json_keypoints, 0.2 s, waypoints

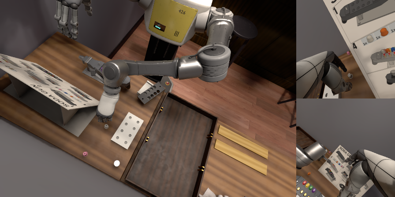R 514 -258 374, 0 0 -100, 100 0 0, 104, tips 9 -10 133, 25 112 135, 7 113 135, -11 113 131. L 692 -102 85, -1 0 -100, -99 -15 1, 21, tips 14 -24 134, 16 -77 135, 7 -47 80, -11 -44 71. Base. Camera 882 40 766, -46 1 -89, -34 92 19
{"right": {"points": [514.6, -258.1, 494.1, 452.5, -258.0, 374.3, 576.2, -258.0, 373.9], "thumb": [8.8, -10.0, 133.1], "index": [24.9, 112.3, 134.9], "middle": [6.5, 112.7, 135.3], "ring": [-11.4, 113.1, 131.3]}, "left": {"points": [693.9, -102.1, 204.7, 671.7, -105.5, 85.0, 712.6, -99.2, 84.4], "thumb": [14.3, -24.5, 134.1], "index": [16.3, -77.2, 135.4], "middle": [6.8, -46.8, 79.8], "ring": [-10.8, -43.6, 71.2]}, "base": [0.0, 0.0, 0.000]}

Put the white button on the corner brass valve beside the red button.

{"right": {"points": [514.7, -258.4, 494.0, 452.4, -258.2, 374.3, 576.1, -258.2, 373.8], "thumb": [8.8, -9.9, 133.1]}, "left": {"points": [720.2, -87.8, 180.5, 699.2, -92.6, 60.6, 739.3, -82.4, 60.4], "thumb": [14.0, -24.6, 134.1], "index": [16.1, -76.8, 135.3], "middle": [6.6, -47.4, 79.7], "ring": [-10.8, -43.9, 70.9]}, "base": [0.2, 0.0, 0.000]}
